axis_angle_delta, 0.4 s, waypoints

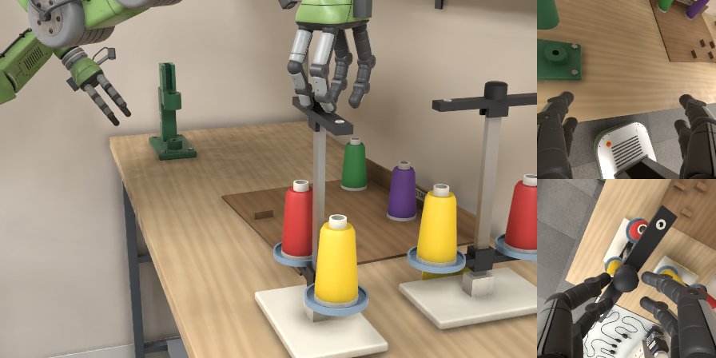R 373 -691 335, 0 0 -100, 94 34 0, 37, tips 18 -26 147, 18 26 147, -18 25 147, -18 -26 147. L 345 199 147, 45 -47 -76, -32 -88 35, 126, tips 18 74 147, 18 -74 147, -18 -74 147, -18 74 147. Base. Camera -117 -1440 516, 45 84 -31, 88 -47 -1

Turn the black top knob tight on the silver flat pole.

right position: 1.1 1.2 0.0; rotation: 0.00 -0.01 1.00 52.5; thumb: 0.0 -0.1 0.0; index: 0.0 0.0 0.0; middle: 0.0 0.0 0.0; ring: 0.0 0.0 0.0
left position: 0.0 0.0 0.0; rotation: -0.54 -0.83 0.09 0.1
base: 0.0 0.0 0.0
